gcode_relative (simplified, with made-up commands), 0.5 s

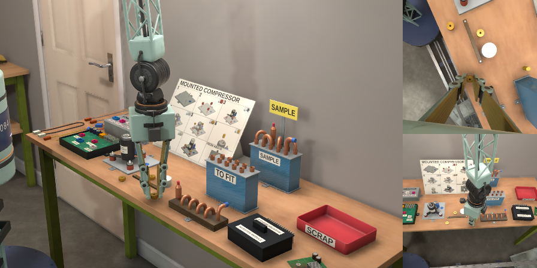R 633 -213 743, 0 0 -100, 97 24 0, 21. Base. Camera 815 -1655 1458, -3 93 -35, 100 3 0

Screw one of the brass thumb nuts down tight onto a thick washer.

G91 G1 X-39.2 Y82.8 Z27.1 A-0.1 B0.0 C2.2 S18.1
